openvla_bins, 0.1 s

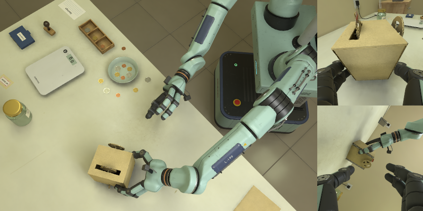R -10 30 1178, -55 76 -34, 44 -8 -89, 85, tips 0 -55 177, 15 53 178, -15 53 178. L -118 249 1147, -81 4 59, 25 -88 40, 105, tips 0 66 177, 15 -62 178, -15 -62 178. Camera 1977, 3 -39 -92

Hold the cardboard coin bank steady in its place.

128 128 128 128 128 128 144 128 128 128 128 128 128 128 128 128 134 123 128 126 131 135 151 128 128 128 128 128 128 128 128 128
